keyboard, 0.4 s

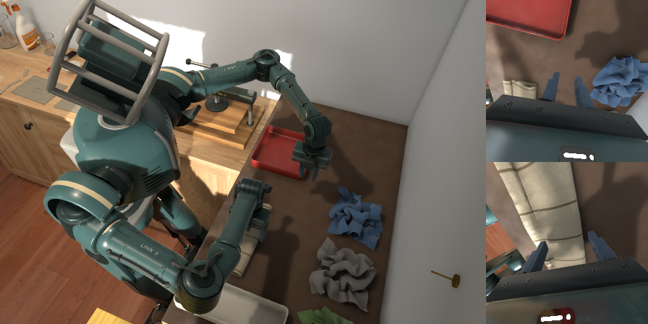R 24 975 578, -1 100 0, 92 0 -39, 78. L 214 906 747, 1 100 1, 93 0 -37, 30. Base. Camera 1017, 0 75 66, 100 -1 0

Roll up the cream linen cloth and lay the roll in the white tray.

R> f14
